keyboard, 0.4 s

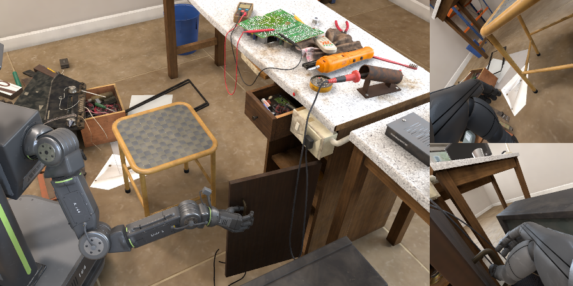R 114 1157 948, 60 40 69, 75 0 -66, 22, tips 13 22 104, 18 56 106, 3 57 105, -10 57 102, -23 59 92. L -533 1291 1283, 0 100 0, -30 0 -95, 81, tips 13 10 103, 18 -89 104, 3 -90 105, -11 -90 102, -24 -88 86. Camera 1627, 1 67 74, 100 -1 0

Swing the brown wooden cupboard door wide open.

R> a2 w3
